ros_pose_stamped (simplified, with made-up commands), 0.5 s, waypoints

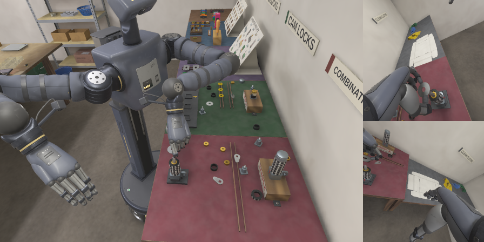R 330 -500 273, 0 0 -100, 100 9 0, 96, tips 15 -12 123, 21 106 124, 4 106 125, -13 107 122, -28 104 102. L 405 -202 168, -6 -8 -100, -77 64 0, 21, tips 17 -22 107, 17 -71 108, 6 -45 63, -10 -42 56, -22 -41 51. Camera 759 -568 753, -48 58 -66, 79 60 -5
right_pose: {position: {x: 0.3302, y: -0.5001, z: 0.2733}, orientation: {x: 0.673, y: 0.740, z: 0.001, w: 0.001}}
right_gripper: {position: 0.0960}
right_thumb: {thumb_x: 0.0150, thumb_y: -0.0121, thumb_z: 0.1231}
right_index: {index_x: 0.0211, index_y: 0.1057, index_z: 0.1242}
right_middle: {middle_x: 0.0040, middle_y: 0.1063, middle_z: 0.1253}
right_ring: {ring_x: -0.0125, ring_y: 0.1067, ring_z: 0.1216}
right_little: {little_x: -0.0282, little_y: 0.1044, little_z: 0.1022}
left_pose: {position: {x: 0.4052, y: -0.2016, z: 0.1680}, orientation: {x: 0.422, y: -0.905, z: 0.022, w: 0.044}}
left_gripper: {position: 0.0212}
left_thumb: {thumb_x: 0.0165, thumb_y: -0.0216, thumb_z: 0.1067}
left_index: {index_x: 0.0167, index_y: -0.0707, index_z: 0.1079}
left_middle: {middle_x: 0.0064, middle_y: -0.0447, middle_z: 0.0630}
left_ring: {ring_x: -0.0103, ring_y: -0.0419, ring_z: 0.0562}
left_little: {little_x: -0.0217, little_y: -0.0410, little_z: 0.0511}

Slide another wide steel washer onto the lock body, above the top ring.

right_pose: {position: {x: 0.3303, y: -0.5001, z: 0.2732}, orientation: {x: 0.673, y: 0.740, z: 0.001, w: 0.001}}
right_thumb: {thumb_x: 0.0149, thumb_y: -0.0120, thumb_z: 0.1231}
right_ring: {ring_x: -0.0126, ring_y: 0.1067, ring_z: 0.1216}
left_pose: {position: {x: 0.4041, y: -0.2016, z: 0.1283}, orientation: {x: 0.422, y: -0.905, z: 0.023, w: 0.053}}
left_gripper: {position: 0.0059}
left_thumb: {thumb_x: 0.0165, thumb_y: -0.0297, thumb_z: 0.1038}
left_index: {index_x: 0.0179, index_y: -0.0613, index_z: 0.1045}
left_middle: {middle_x: 0.0064, middle_y: -0.0448, middle_z: 0.0631}
left_ring: {ring_x: -0.0106, ring_y: -0.0422, ring_z: 0.0561}
left_little: {little_x: -0.0211, little_y: -0.0407, little_z: 0.0515}
